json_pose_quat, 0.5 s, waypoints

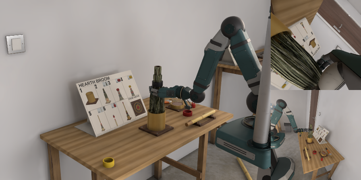R 556 160 237, 96 -27 0, 27 96 1, 56, tips 15 12 124, 21 85 125, 4 80 125. Base. Camera -625 1170 719, 77 -56 -30, -59 -81 0
{"arm": {"position": [0.556, 0.160, 0.237], "rotation": [0.700, 0.098, 0.701, -0.093], "gripper": 0.056, "thumb": [0.015, 0.012, 0.124], "index": [0.021, 0.085, 0.125], "middle": [0.004, 0.080, 0.125]}, "base": [0.000, 0.000, 0.000]}

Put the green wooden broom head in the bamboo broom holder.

{"arm": {"position": [0.556, 0.159, 0.214], "rotation": [0.701, 0.098, 0.700, -0.093], "gripper": 0.041, "thumb": [0.017, 0.038, 0.119], "index": [0.021, 0.068, 0.124], "middle": [0.004, 0.070, 0.123]}}
